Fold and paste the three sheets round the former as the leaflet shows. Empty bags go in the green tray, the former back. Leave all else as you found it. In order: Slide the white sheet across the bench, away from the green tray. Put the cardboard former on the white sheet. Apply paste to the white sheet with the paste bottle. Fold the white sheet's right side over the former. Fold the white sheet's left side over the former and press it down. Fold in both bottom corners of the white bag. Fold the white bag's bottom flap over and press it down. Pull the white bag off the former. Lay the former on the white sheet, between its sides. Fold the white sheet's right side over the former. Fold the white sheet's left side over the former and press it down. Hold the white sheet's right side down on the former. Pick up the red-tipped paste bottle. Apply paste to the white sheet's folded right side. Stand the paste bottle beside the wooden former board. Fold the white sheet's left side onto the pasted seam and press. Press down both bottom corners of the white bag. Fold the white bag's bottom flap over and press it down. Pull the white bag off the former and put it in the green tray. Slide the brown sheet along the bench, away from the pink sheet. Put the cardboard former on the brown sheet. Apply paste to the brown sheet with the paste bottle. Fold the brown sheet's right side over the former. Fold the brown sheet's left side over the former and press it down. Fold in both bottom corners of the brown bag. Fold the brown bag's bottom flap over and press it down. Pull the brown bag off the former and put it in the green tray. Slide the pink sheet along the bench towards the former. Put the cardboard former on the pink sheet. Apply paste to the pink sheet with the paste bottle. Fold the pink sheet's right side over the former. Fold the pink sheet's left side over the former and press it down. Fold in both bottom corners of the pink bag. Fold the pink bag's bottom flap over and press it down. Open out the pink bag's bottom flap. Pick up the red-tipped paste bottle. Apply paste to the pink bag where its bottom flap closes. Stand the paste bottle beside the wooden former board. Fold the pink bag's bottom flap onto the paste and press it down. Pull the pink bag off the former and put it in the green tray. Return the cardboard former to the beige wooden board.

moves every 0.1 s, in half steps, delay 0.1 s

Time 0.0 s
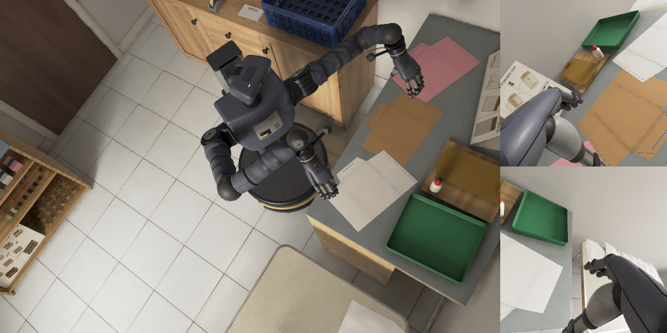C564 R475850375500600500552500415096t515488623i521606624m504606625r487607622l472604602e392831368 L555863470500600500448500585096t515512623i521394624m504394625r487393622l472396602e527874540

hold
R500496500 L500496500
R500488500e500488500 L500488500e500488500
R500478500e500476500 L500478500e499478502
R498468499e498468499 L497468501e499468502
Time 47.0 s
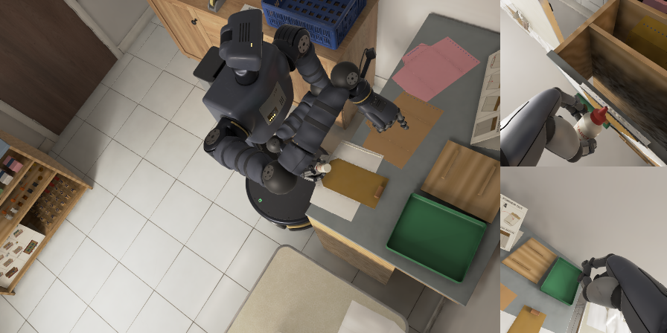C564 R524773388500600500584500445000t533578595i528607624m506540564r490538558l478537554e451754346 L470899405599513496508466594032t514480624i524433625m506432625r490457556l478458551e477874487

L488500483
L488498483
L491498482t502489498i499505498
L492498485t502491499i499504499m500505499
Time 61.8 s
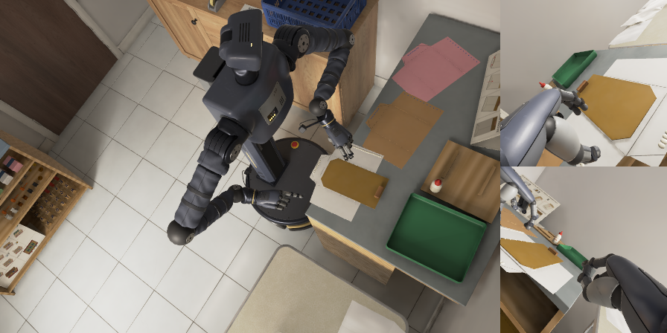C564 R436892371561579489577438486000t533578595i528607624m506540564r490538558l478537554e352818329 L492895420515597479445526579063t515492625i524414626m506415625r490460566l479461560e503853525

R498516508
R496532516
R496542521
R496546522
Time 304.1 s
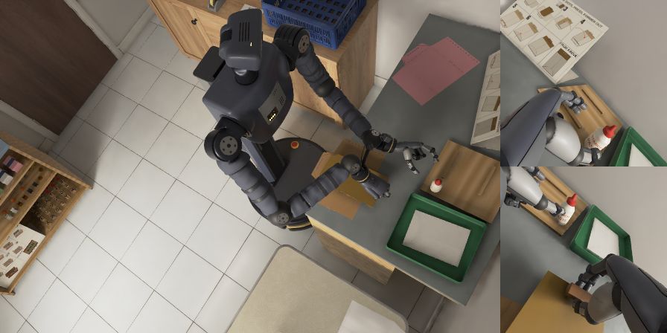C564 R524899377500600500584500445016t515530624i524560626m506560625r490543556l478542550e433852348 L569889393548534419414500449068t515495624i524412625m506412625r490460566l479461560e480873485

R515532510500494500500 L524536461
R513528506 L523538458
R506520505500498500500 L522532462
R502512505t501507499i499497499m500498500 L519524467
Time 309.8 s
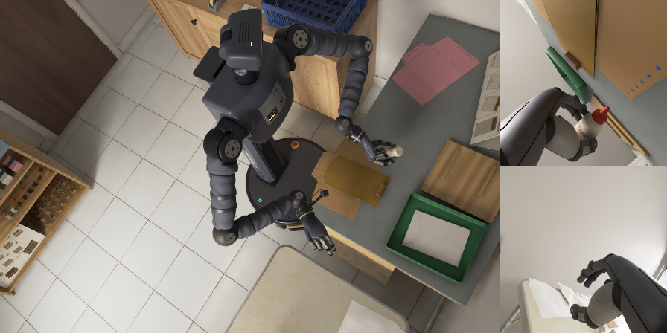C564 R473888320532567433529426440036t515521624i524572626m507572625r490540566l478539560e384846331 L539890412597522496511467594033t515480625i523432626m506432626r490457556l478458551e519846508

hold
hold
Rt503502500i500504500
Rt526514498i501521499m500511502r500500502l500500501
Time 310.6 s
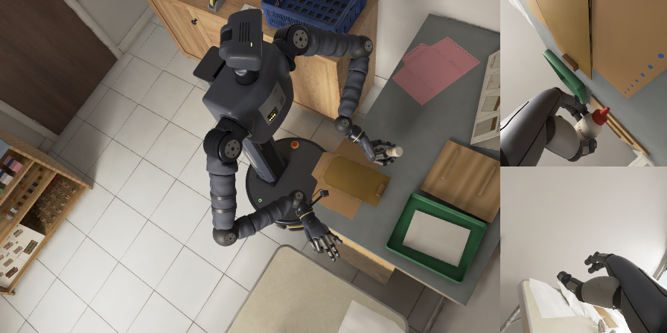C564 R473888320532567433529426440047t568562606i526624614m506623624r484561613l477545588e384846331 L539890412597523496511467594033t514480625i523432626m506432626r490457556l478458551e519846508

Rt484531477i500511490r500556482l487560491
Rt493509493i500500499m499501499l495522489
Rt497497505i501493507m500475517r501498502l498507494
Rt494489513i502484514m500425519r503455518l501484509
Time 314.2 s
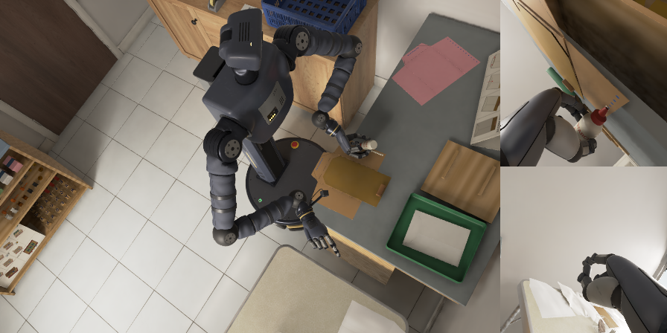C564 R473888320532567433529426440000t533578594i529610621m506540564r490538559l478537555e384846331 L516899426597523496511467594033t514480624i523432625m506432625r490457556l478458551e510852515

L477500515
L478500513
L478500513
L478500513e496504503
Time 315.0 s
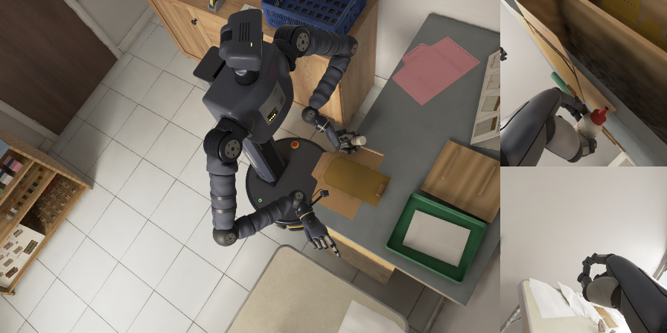C564 R473888320532567433529426440000t533578594i529610621m506540564r490538559l478537555e384846331 L506899432597523496511467594033t514480624i523432625m506432625r490457556l478458551e506854518

L481498511
L485494508
L485488504
L482480496
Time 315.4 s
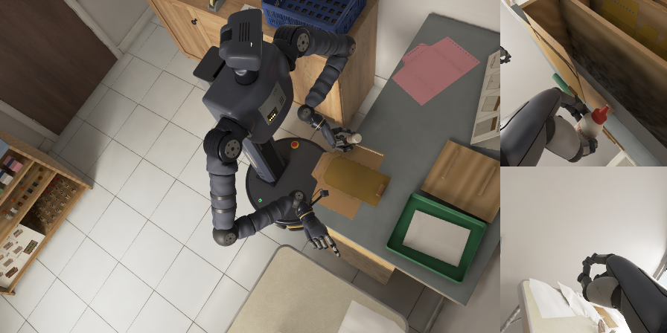C564 R473888320532567433529426440000t533578594i529610621m506540564r490538559l478537555e384846331 L502898435597523496511467594033t516480624i523432626m506432625r490457556l478458551e504855520

L472474484t500487498m500504499
L454476468
L439480456501500498500e468542444
L430482447e460546433
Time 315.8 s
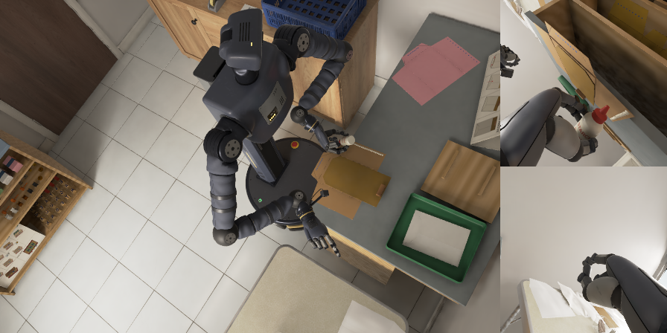C564 R473888320532567433529426440000t533578594i529610621m506540564r490538559l478537555e384846331 L492893428597523496511467594033t516479624i523432626m506432625r490457556l478458551e499862512

L429484449e452542436
L438486458e454534448
L459490470t499488498m500505499
L482496487
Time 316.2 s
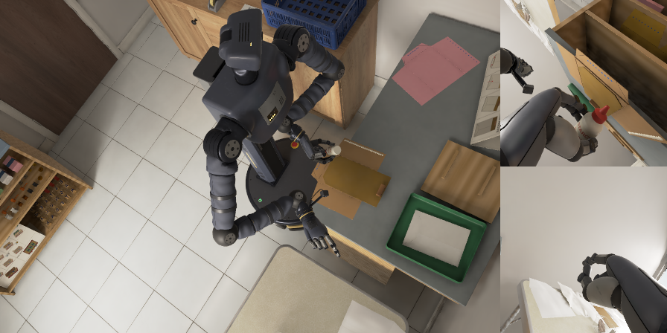C564 R473888320532567433529426440000t533578594i529610621m506540564r490538559l478537555e384846331 L480890419597522496511467594033t516479624i523432626m506432625r490457556l478458551e489869500

hold
hold
hold
L494512495500502496500
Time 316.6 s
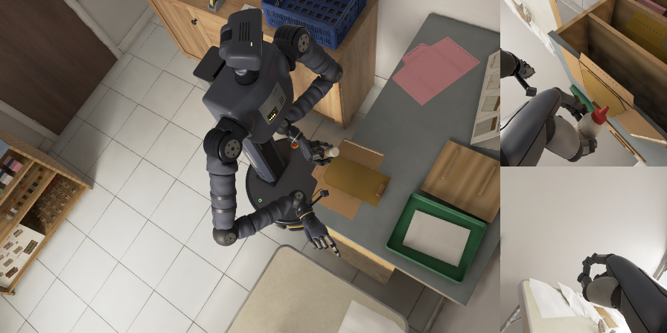C564 R473888320532567433529426440000t533578594i529610621m506540564r490538559l478537555e384846331 L479890418597522496511467594033t515479624i523432626m506431625r490457556l478458551e489869500

L490526488498502490500
L488532487499500488500
L488534487499500488500
L490526488500500491500
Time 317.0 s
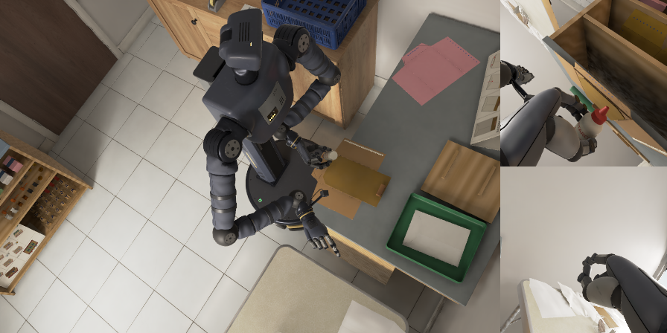C564 R473888320532567433529426440000t533578594i529610621m506540564r490538559l478537555e384846331 L477896416599514496509467594033t515479624i523432626m506431625r490457556l478458551e485871497

L492516489
L491508487
L490502484
L490500484
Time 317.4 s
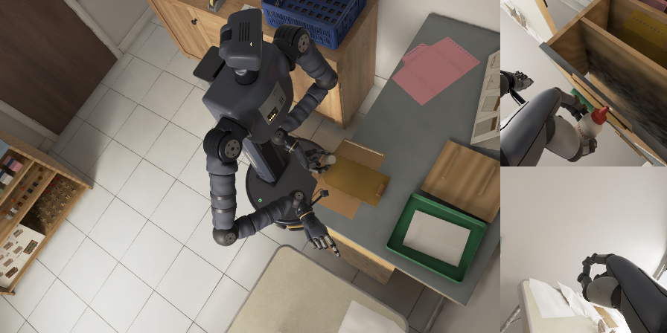C564 R473888320532567433529426440000t533578594i529610621m506540564r490538559l478537555e384846331 L475899413599512496508466594033t515479624i523432626m506431626r490457556l478458551e483872494

L490500484
L488500483
L488500483e493504479
L488500483
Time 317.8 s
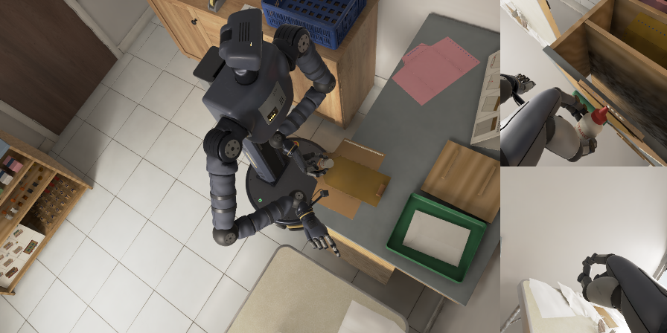C564 R473888320532567433529426440000t533578594i529610621m506540564r490538559l478537555e384846331 L473899409599513496508466594033t515479624i523432626m506431626r490457556l478458551e481873491

L489498481
L489498481
L490500484
L490500484
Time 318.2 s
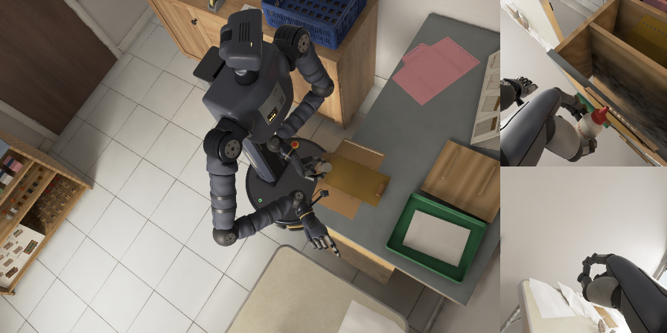C564 R473888320532567433529426440000t533578594i529610621m506540564r490538559l478537555e384846331 L470899405599512496508466594033t515479624i523432626m506431626r490457556l478458551e478874486

L490500484
L490498484
L493494487499500502500
L499484493499500506500
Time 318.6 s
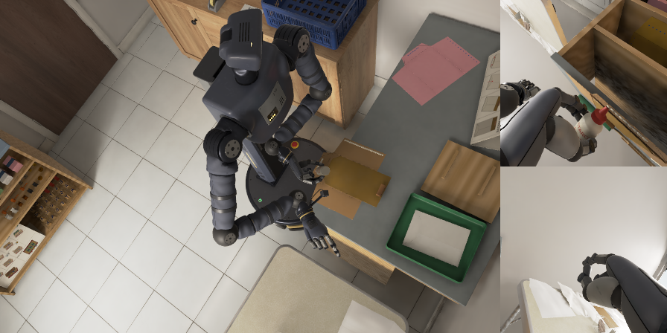C564 R473888320532567433529426440000t533578594i529610621m506540564r490538559l478537555e384846331 L468898402599513496508466594033t515479624i523432626m506431626r490457556l478458551e476874484

L502474496501500512500
L505468498501500512500
L504470500501500512500
L504482502
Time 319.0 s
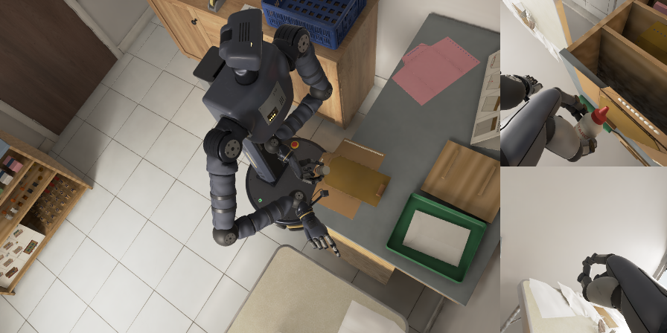C564 R473888320532567433529426440000t533578594i529610621m506540564r490538559l478537555e384846331 L469893401598520496511467594033t515479624i523432626m506431626r490457556l478458551e476874484

L502494501
hold
hold
L519492498483494507500e516496504
L540482496467486512500e528494512
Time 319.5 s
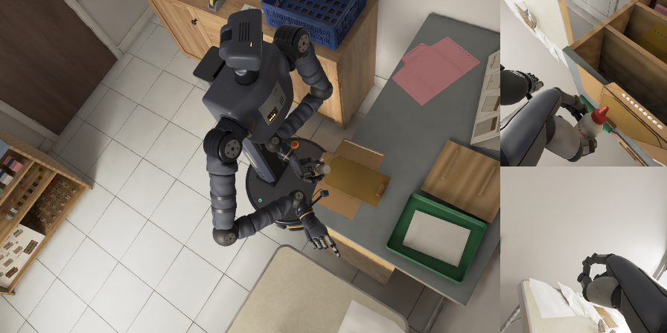C564 R473888320532567433529426440000t533578594i529610621m506540564r490538559l478537555e384846331 L470891401597523496511468594033t515479624i523432626m506431626r490457556l478458551e478874484

L556476495455482518500e529492519
L564472492447480521500e530492524
L568470494445478521500e529490523
L570472495444476523500e524490523
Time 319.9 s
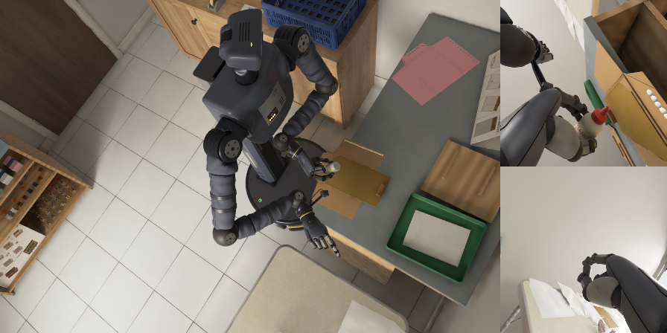C564 R473888320532567433529426440000t533578594i529610621m506540564r490538559l478537555e384846331 L481887400594534499501499600033t515479624i523432626m506431626r490457556l478458551e483872488

L571470493444478523500e521492520
L571470493443478521500e521494517
L570470495443476521500e516494513
L572472496444476523500e513494511
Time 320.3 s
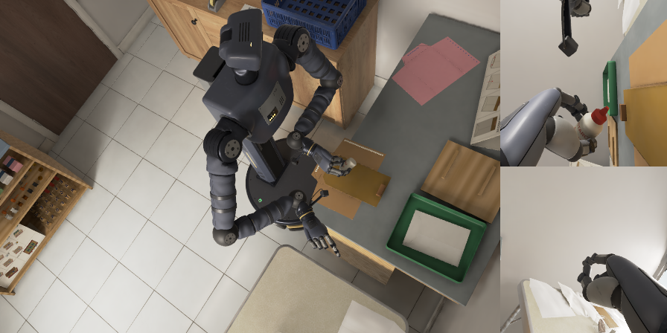C564 R473888320532567433529426440000t533578594i529610621m506540564r490538559l478537555e384846331 L498881398586551496478545587033t515479624i523432626m506431626r490457556l478458551e489870493

L570472495442478522500e509494509
L569472497442476522500e507496504
L571472497444476523500
L572474496445478521500
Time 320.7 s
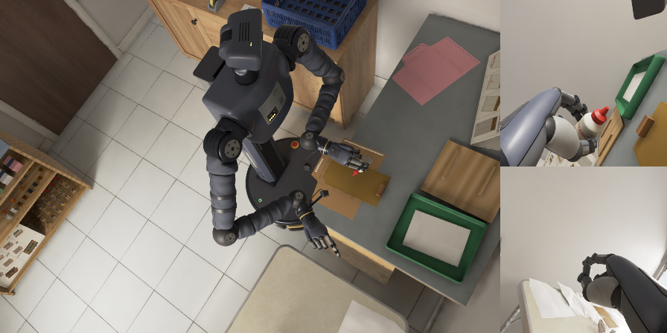C564 R473888320532567433529426440000t533578594i529610621m506540564r490538559l478537555e384846331 L511876397579560487457568559033t515479624i523432626m506431626r490457556l478458551e491869494

L573482492444478523500
L575494488443480525500
L580510484444484528500e508498488
L584522480445486530500e512496486
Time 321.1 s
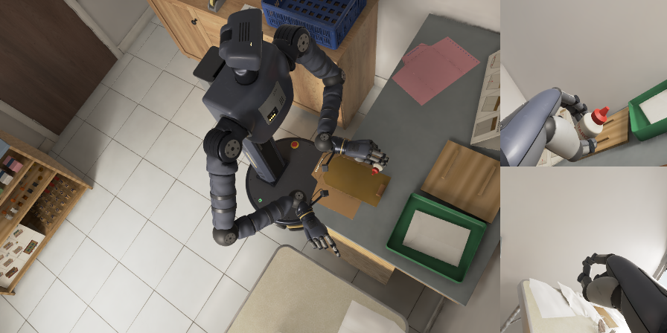C564 R473888320532567433529426440000t533578594i529610621m506540564r490538559l478537555e384846331 L530873394569566470435575513033t515479624i523432626m506431626r490457556l478458551e491869492

L588528477444488532500e508498484
L588532477444488532500e505498480
L588534477444488532500e505496476
L586534476444490532500e507496472
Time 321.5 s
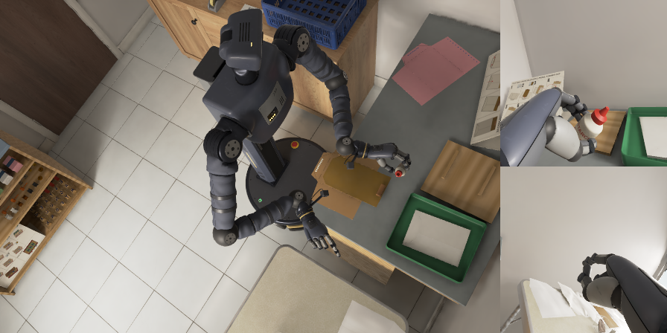C564 R473888320532567433529426440000t533578594i529610621m506540564r490538559l478537555e384846331 L549879388557563447419555477033t514479624i523432626m506431626r490457556l478458551e493868487

L586534476444490532500e507496468
L583536477445488533500e510494462
L576538478449490530500
L564538480456492525500
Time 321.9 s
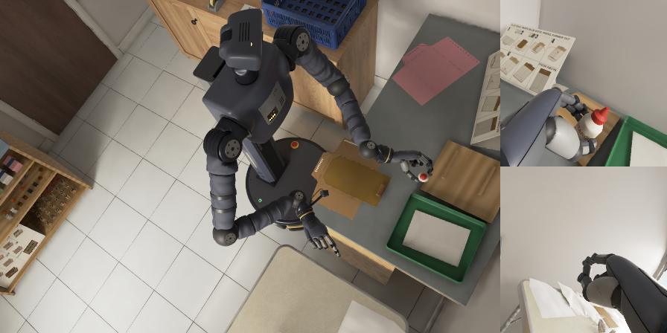C564 R473888320532567433529426440000t533578594i529610621m506540564r490538559l478537555e384846331 L566886383550551430413524456033t514479624i523432626m506431626r490457556l478458551e495867482

L542542488471494517500
L521542493484496510500t502488498i499507498m500506498
L509538496
L501530498498500499500
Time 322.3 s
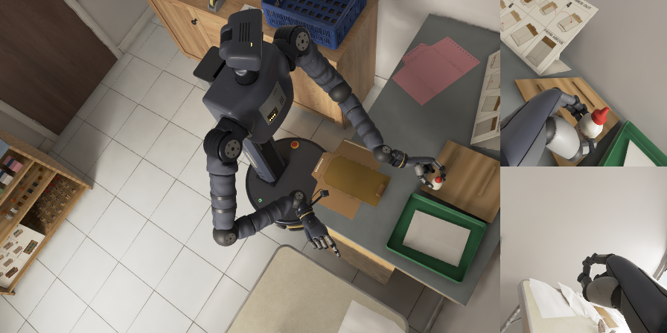C564 R473888320532567433529426440000t533578594i529610621m506540564r490538559l478537555e384846331 L576895380547539421414500449033t514479624i523432625m506431626r490457556l478458551e495866474

L498522499
L497516501
hold
L499502502500500500500
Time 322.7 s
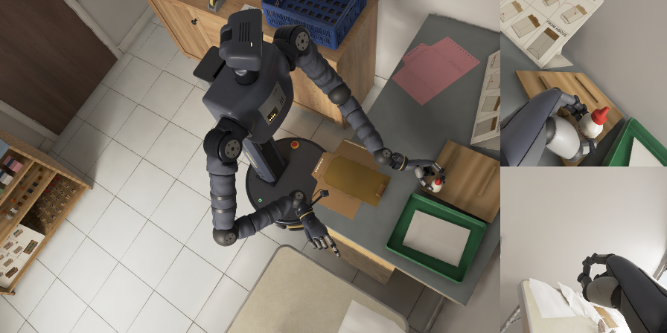C564 R473888320532567433529426440000t533578594i529610621m506540564r490538559l478537555e384846331 L577900379547538420414500449033t515480624i523432625m506432625r490457556l478458551e495866472

L500502500
L500502500
Lt501491499i500505499m500504499
Lt500497500i500502500m500501500
Lt500501500i500499500m500499500
Lt500502500i499498500m500498500
Lt500503500i499497500m500497500
Lt500504500i500496500m500496500
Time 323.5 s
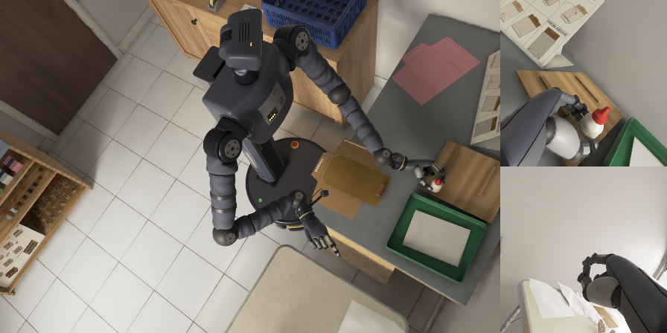C564 R473888320532567433529426440000t533578594i529610621m506540564r490538559l478537555e384846331 L576900380547538420414500449036t516482625i524431626m507430625r490457556l478458551e495866472

Lt500510500i500487500m500487500r500502504l501502504
Li501486500m500486500r500501503l500501503
Lr500502507l501502506
Lr500501504l500501503
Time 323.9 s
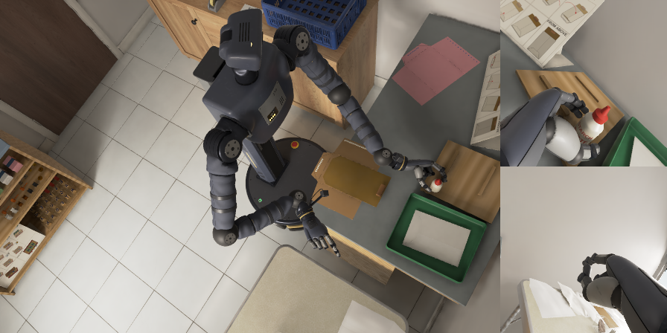C564 R473888320532567433529426440000t533578594i529610621m506540564r490538559l478537555e384846331 L576900380547538420414500449056t516490625i523419626m507419626r490458559l478460553e495866472

Lr500500504l500500503
Lr500500502l500500502
Lr500500502
hold
Lr500501501l501500501
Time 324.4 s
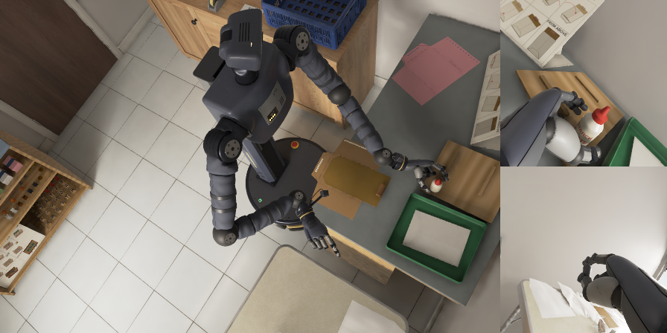C564 R473888320532567433529426440000t533578594i529610621m506540564r490538559l478537555e384846331 L576900379547538420414500449063t516492625i524415626m507414625r490460565l479460559e495866472

Lr500501501
Lr500501501
Lr500500501
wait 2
L499498502
L496492509
L491484518
L484472528e498508544
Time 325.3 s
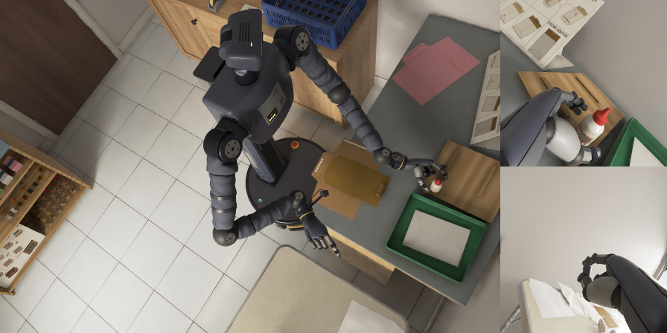C564 R473888320532567433529426440000t533578594i529610621m506540564r490538559l478537555e384846331 L576899381547538420414500449063t516492625i524415626m507414625r490460566l479460559e494867473

L477464538e496508556
L472462542501504498500
L468466542504506497500
L457476537513514493500
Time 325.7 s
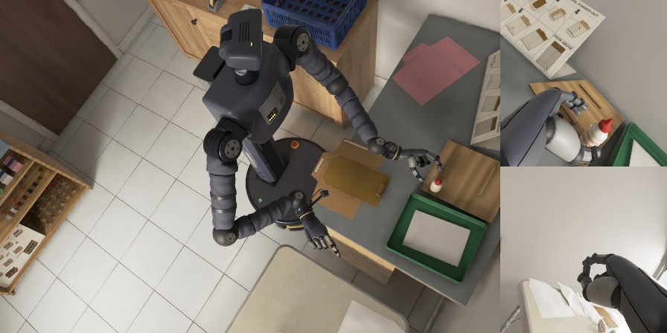C564 R473888320532567433529426440000t533578594i529610621m506540564r490538559l478537555e384846331 L570891389546538420413501450063t516492625i524415626m507414625r490460566l479460559e493868485

L447486534521522490500
L439496532526526488500e507488575
R498500504500498500500 L434502529530530486500e512480573
R487506521502492501500 L434504529532532485500e514478570
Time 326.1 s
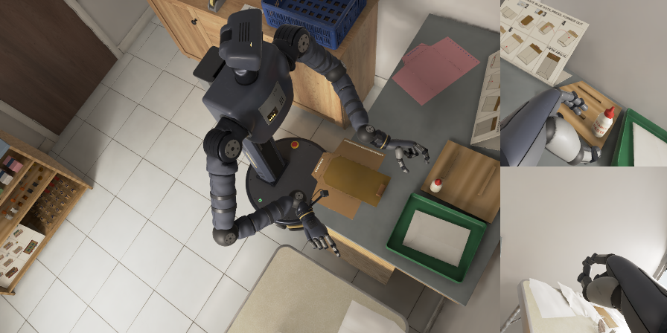C564 R473888320533567433529426440000t533578594i529610621m506540564r490538559l478537555e383845331 L556889397535551421406517470063t516492625i524415626m507414625r490460566l479460559e493867504

R474512538503482504500 L432506529531532487500e514474565
R463518555503474504500 L430504528531532487500e517470560
R455520567503470504500 L430504528532532485500e520468555
R453522572504468504500 L432504529531532487500
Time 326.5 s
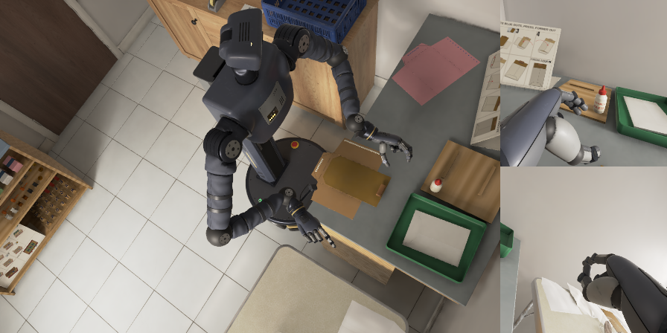C564 R465892332542569441542428445000t533578594i529610621m506540564r490538559l478537555e376842331 L540891404523567429405532499063t516492625i524415626m507414625r490460566l479460559e497860518

R454522573504466504500 L433504527531532487500
R454522573504466504500e470476494 L431504526531532487500
R453522571504466506500 L431504526531532487500
R453522571504466506500 L431504526531532487500
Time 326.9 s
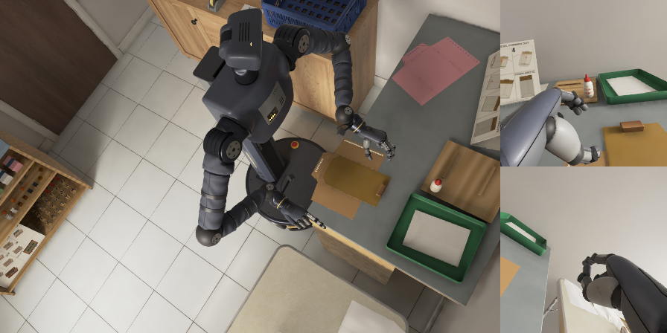C564 R455896349552573455558431456000t533578594i529610621m506540564r490538559l478537555e369838330 L524892410515581443412538530063t516492625i524415626m507414625r490460566l479460559e500854526

R454524573506466505500 L431506526531534487500e521472520
R455522572506466505500 L431506526531534487500e522474513
R455522572504466504500 L431506526531532487500e516482508
R454522569504466504500 L429504525531530487500e513488502
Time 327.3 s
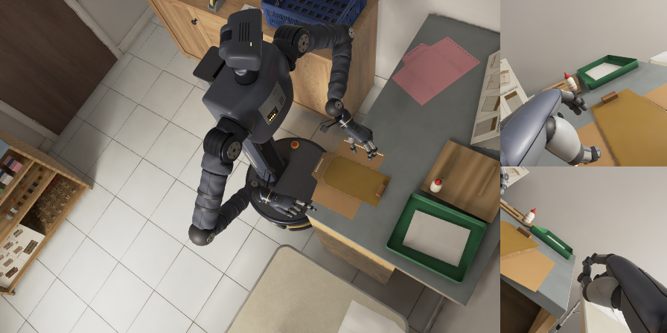C564 R447901364558576470569435468000t533578594i529610621m506540564r490538559l478537555e365836330 L510894416512590458426536556063t516492625i524415626m507414625r490460566l479460559e503850529

R455522567504468504500 L429506525531530487500
R464520558504472504500 L442506522526528488500
R472514546503478504500 L454504515520522492500
R485508526501488503500 L476502508512512495500
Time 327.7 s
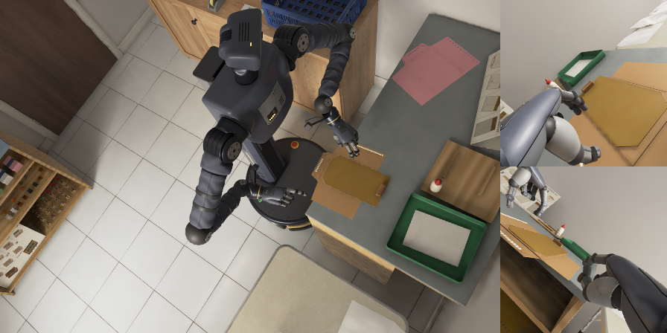C564 R437906379561578487577438484000t533578594i529610621m506540564r490538559l478537555e362834331 L495895422514596477445527579063t516492625i524415626m507414625r490460566l479460559e505848528

L492500503
hold
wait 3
Lt504497500i500497500
Lt530480498i501481497m500490501r500501505l500500501
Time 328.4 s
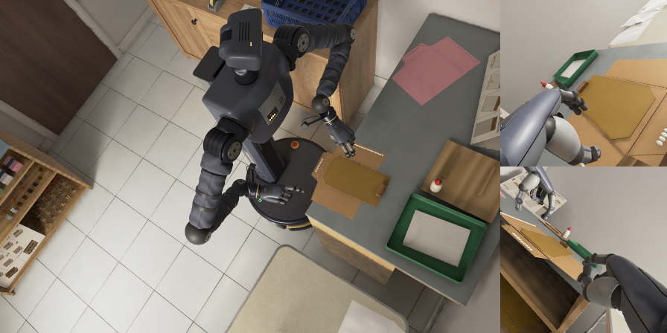C564 R436906380560579488577439485000t533578594i529610621m506540564r490538559l478537555e362835331 L494895423514597478446526580063t516492625i524415626m507414625r490460566l479460559e505849528

Lt551456486i502464490m499467498r498491534l500501514
Lt549436468i502454478m498446487r494449554l493480540
Lt519428455i501466479m498451481r493405531l481438538
Lt489442460m498470483r495411501l480419510
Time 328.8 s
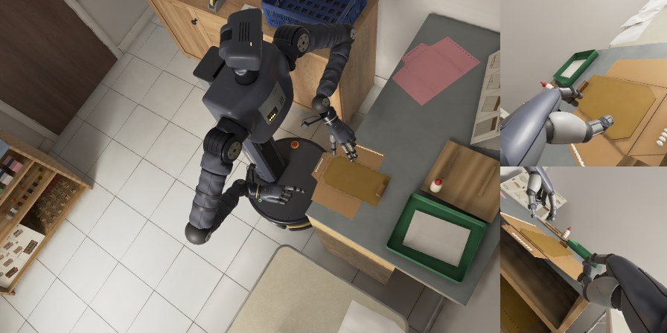C564 R436906380560579488577439485000t533578594i529610621m506540564r490538559l478537555e362835331 L494895423514597478446526580058t566453613i526379616m506381624r488450603l479460577e505849528

Lt481468478i500491491m499489491l485440488
Lt487489494i501497497m500498498r500487491l495476486
Lt496503506i501505505m500524514r500507505l499497497
Lt494512514i502516514m500580513r503553516l503523513
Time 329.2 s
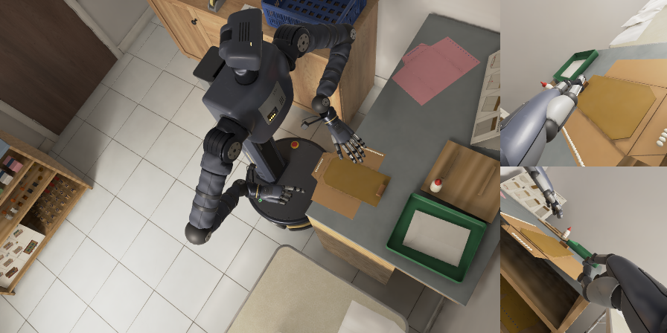C564 R437906380560579488577439485000t533578594i529610621m506540564r490538559l478537555e362835331 L494895423514597478446526580027t558397574i526360600m504352607r483362605l458382589e505849528

Lt486518517i502521516m501604473r506593489l514565508
Lt479519514i502523514m501578445r506585450l519578474
Lt483513506i501515508m501530449r504546443l514554456
Lt489507502r501509467l508517459
